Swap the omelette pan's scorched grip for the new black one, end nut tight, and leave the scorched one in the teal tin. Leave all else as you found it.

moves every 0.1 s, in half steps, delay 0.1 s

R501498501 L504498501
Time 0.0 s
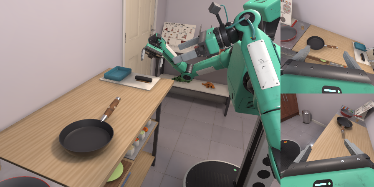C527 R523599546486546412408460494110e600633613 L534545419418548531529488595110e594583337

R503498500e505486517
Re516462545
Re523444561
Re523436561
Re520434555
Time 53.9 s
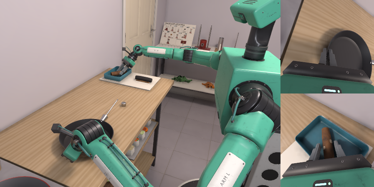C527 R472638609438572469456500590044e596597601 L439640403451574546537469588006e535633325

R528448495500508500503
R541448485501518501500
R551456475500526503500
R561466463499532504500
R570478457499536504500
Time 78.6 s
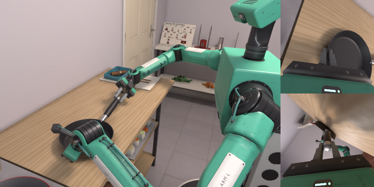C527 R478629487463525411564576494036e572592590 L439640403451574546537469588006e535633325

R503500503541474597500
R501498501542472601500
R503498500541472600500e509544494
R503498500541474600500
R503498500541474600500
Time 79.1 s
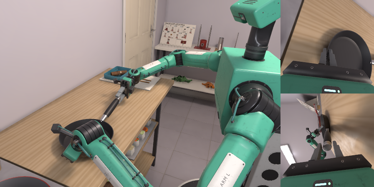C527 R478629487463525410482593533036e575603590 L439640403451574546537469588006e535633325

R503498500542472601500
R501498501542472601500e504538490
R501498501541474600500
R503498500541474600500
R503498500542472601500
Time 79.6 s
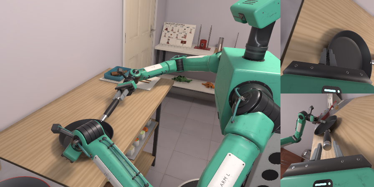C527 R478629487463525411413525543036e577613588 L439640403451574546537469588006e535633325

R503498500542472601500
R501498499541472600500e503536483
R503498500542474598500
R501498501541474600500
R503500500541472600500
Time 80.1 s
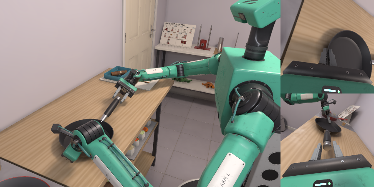C527 R479629487462525411426434513036e579623584 L439640402451574546537469588006e536633325

R501498499541472600500
R501498499542474601500e500528483
R503498500541476594500
R503498503526484561500
R501498501511492526500
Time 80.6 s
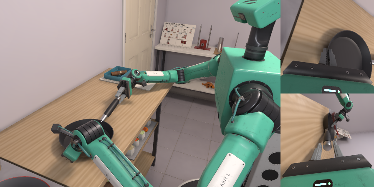C527 R478629487462525411503404472036e580630580 L439640402451574546537469588006e535633325

hold
hold
hold
R503498500482512459481
R503498500464522420500
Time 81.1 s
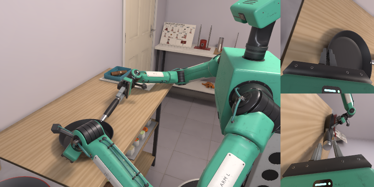C527 R478630487463525411498403474026e580630580 L439640402451574546537469588006e535633325

R503498500458528402500
R501498501458528402500
R501498501458526402500e491464517
R501498501456526400500
R503498500458528399500
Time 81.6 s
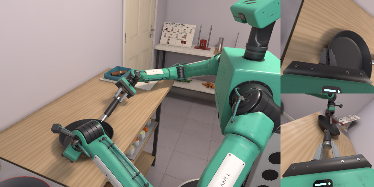C527 R478630487463525411421441516026e578621585 L439640402451574546537469588006e535633325

R503498500458528399500
R503498500458528402500
R503498500458528402500
R503498500458528399500
R501498501458528399500e489460508
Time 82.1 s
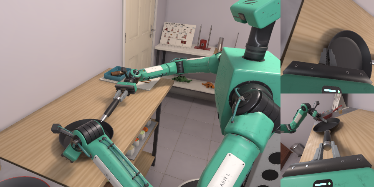C527 R478630487463525411417534544026e577612588 L439640403451574546537469588006e535633325

R501498501458528402500
R503498500458526402500
R503498500459528400500e486456505
R503498500459528400500
R503498500459528400500
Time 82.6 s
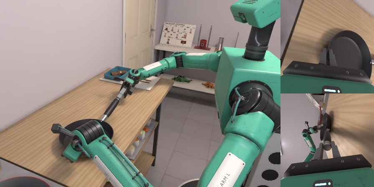C527 R478630487463525411490595530026e574601590 L439640403451574546537469588006e536633325

R503498500459528400500
R501498501459528400500
R501498501460526408500
R501498501474516439500e485470496
R503498500493504482510
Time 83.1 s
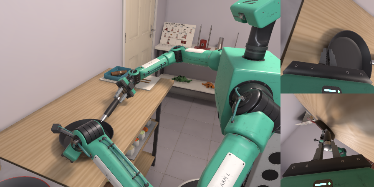C527 R478629487463525411566575493026e571592590 L439640403451574546537469588006e535633325

R503498500515490536500
R503500500533480577500
R501500501541474597500
R503498500541472600500
R503498500541472600500
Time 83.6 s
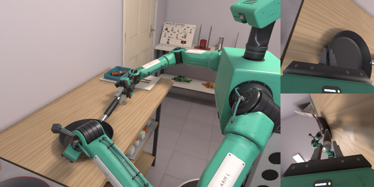C527 R479630487463525411509597523036e573599590 L439640403451574546537469588006e535633325

R503498500541474600500
R501496499542474601500
R501498499542472601500e504538490
R501498501541472600500
R501498501541472600500
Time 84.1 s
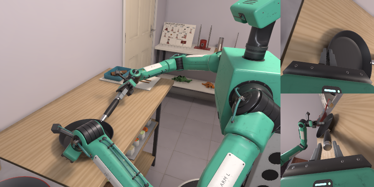C527 R478629487463525411427551545036e576609589 L439640403451574546537469588006e535633325

R503498500541474600500
R503498500541474600500
R503498500541472600500
R501498501542472601500e502534484
R503498500542474601500
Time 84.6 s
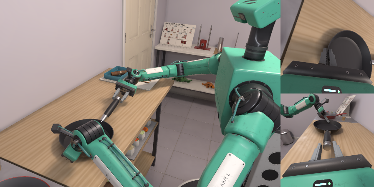C527 R478630487463525410413458525036e578620585 L439640403451574546537469588006e535633325

R503498500542474601500
R501498499541472600500
R500498500542472598500
R503498500544474600500e502528482
R503498500540476595500
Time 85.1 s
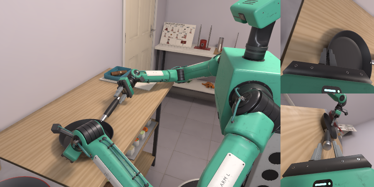C527 R478630487463525411470406486036e579627582 L439640403451574546537469588006e535633325

R503498500526484561500
R503500500507494518481
R501498501485508464500
R503498500467520423500e493474513
R503498500459526403500
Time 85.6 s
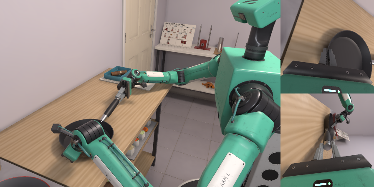C527 R478630487463525411480404482026e580629581 L439640403451574546537469588006e536633325

R503498500459528400500
R503498500458528399500
R503498500458528399500
R503498500459526400500e490462515
R503498500458526402500
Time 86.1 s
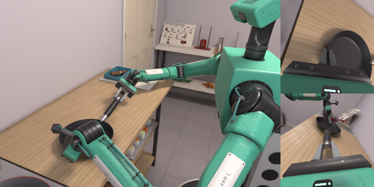C527 R478630487463525411413458525026e578620585 L439640402451574546537469588006e536633325

R503498500459528400500
R503498500458528399500
R500498500458528399500
R500498500458528402500e487458510
R501498499459528400500
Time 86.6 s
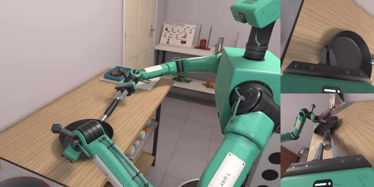C527 R478630487463524410427551545026e576610588 L439640402451574546537469588006e536633325

R501498499459528400500
R503498500459528400500
R503498500459526400500
R501498499458526399500
R501498499459526400500
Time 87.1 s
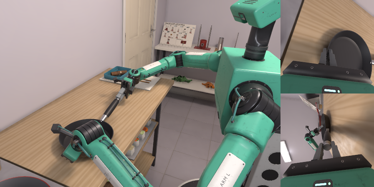C527 R478630487463524411509597523026e574600590 L439640402451574546537469588006e536633325

R501498499459528400500
R501498499460526408500
R503500500475516440500
R503500500490506476500
hold
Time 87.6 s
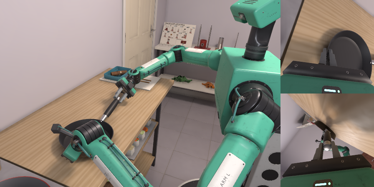C527 R478629487463525411567574492026e572593590 L439640402451574546537469588006e536633325

hold
R503498500516490540510e501512499
R503498500534478581500
R501498499542472598500
R501498501541472600500
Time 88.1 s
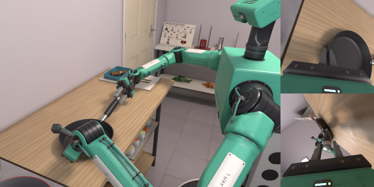C527 R478630487463525411528595515036e573597590 L439640402451574546537469588006e536633325

R501498501541474600500
R501498501542474601500
R503498500542472601500
R503498500541472600500e506538492
R501498501541474600500
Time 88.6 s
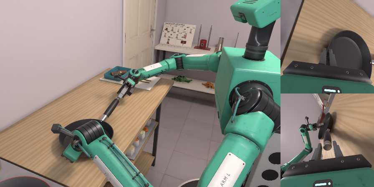C527 R478630487463525410440567543036e576608589 L439640402451574546537469588006e536633325

R501496501541474600500
R503498500542474601500
R503498500542472601500
R503498500542472598500
R503498500541472600500e503536483
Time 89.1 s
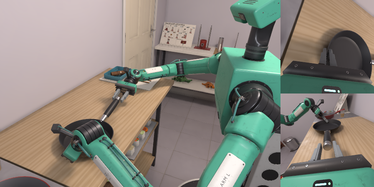C527 R478630487463525411408477532036e578619586 L439640402451574546537469588006e535633325

R501498499541474600500
R501500499542474601500
R503498500542472601500
R501498501542472601500
R501498501541474600500e502528482
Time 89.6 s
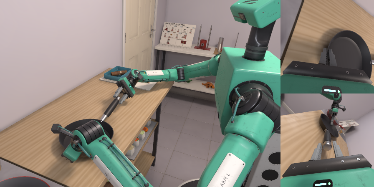C527 R478630487463525411462408490036e580628581 L439640402451574546537469588006e536633325

R503498500540476592500
R503498500526484561500
R503498500508494520481
R501498501485508464500
R501498501467520423500
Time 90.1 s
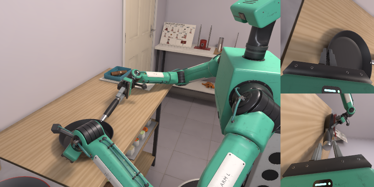C527 R478630487463525411504404472026e580631579 L439640402451574546537469588006e536633325

R503498500459526403500
R503498500459528400500
R503498500458528399500e491466517
R503498500458528399500
R503498500458526399500
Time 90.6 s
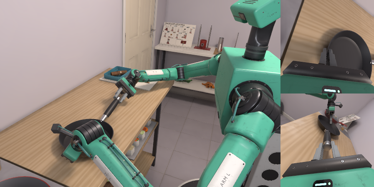C527 R478630487463525411421442517026e579622584 L439640402451574546537469588006e536633325

R503498500458526402500e490464513
R503498500458526402500
R503498500458528399500
R503500500458528399500
R503500500459526400500
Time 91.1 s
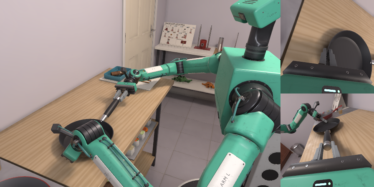C527 R478630487463524411417534544026e577613588 L439640403451574546537469588006e536633325

R503498500459526400500
R503498500459526400500e486456508
R503498500459526400500
R501498499459526400500
R501498499458528399500
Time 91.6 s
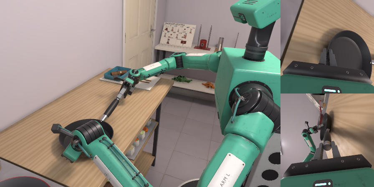C527 R478630487463525411490595530026e574602590 L439640402451574546537469588006e535633325

R501498499458528399500
R501498499459526400500
R501498499460524408500
R501498499475516440500
R501498499493506482510
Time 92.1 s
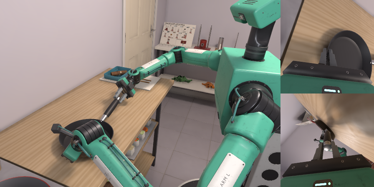C527 R478630487463525411566575493026e572593590 L439640402451574546537469588006e535633325

R503498500515490536500
R503498500533478577500
R501500501541474597500e507538496
R501498501542474601500
R503498500542472601500
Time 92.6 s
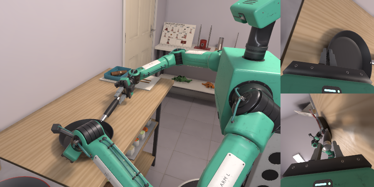C527 R478630487463525411509597523036e574600590 L439640403451574546537469588006e536633325

R503498500541472600500
R503498500541472600500
R501498501541474600500
R503498500541474600500e507538490
R503498500541474600500
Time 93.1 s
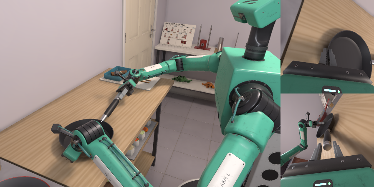C527 R478630487463525411427552545036e576611588 L439640403451574546537469588006e536633325

R503498500542472601500
R501498499542472601500
R501498499541472600500
R501498501541474600500e504534485
R501498501541474600500
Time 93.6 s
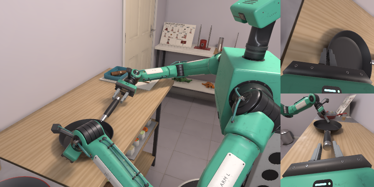C527 R478630487463525411413458525036e578621585 L439640403451574546537469588006e536633325

R503496500542472601500
R503500500542472601500
R503498500541474600500
R503498500542474598500e500528483
R501498501541476594500
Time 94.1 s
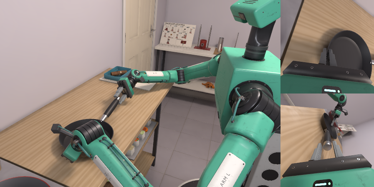C527 R478630487462525411479404482036e580630580 L439640403451574546537469588006e536633325

R503498500526484561500
R503498500511492526500
hold
hold
hold
R501498501482512459481
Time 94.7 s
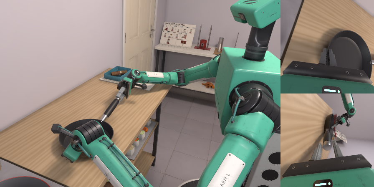C527 R478630487463525411508405470036e580632579 L439640403451574546537469588006e535633325

R501498501464522420500e494474514
R503498500458526402500
R503498500458528402500
R503498500458528399500
R503498500458526399500
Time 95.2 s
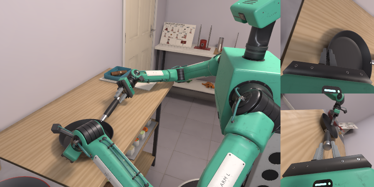C527 R478630487463525411446416499026e579626582 L439640403451574546537469588006e535633325

R503498500456526400500
R503498500458528402500
R503498500459528400500e488460514
R503498500458528399500
R500498500459526400500
